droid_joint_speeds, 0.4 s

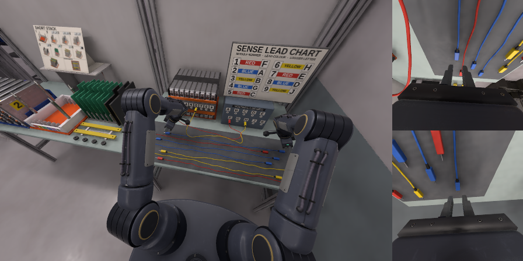R joints -3 53 -26 75 -37 50 101, 570 -420 62, 1 -49 -87, 100 2 0, 22. L joints -7 53 -12 79 -48 58 119, 566 319 62, 0 49 -87, -100 1 0, 22. Torso joints 531. Base. Camera 50 15 717, 63 13 -77, 20 -98 0

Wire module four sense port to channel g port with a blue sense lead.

[0.01, 0.01, 0.00, 0.00, 0.01, 0.00, 0.00, 0.80, 0.00, 0.01, 0.00, 0.00, 0.00, 0.00, 0.00, 0.80, 0.000, 0.000, 0.000, 0.000]
